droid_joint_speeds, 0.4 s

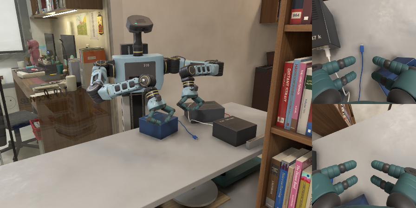R joints 71 13 -62 78 47 -79 143, 631 4 133, 51 22 -83, 10 -98 -20, 26, tips 19 -21 109, 19 21 109, -19 21 109, -19 -21 109. L joints 85 60 -82 124 -112 80 -23, 492 194 127, 44 -4 -90, 4 -100 7, 30, tips 19 23 109, 19 -23 109, -19 -24 109, -19 24 109. Torso joints 626. Base. Camera 1623 -283 559, -92 23 -30, 25 97 -2

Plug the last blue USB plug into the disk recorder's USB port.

[0.00, 0.00, 0.00, -0.01, 0.00, 0.00, 0.00, 0.76, 0.000, 0.000, 0.000, 0.000, 0.000, 0.000, 0.000, 0.000, 0.000, 0.000, 0.000, 0.000, -0.06, -0.20, -0.05, -0.35, 0.18, 0.06, -0.15, 0.73, 0.000, 0.000, 0.000, 0.000, 0.000, 0.000, 0.000, 0.000, 0.000, 0.000, 0.000, 0.000, 0.000, 0.000, 0.000, 0.000]
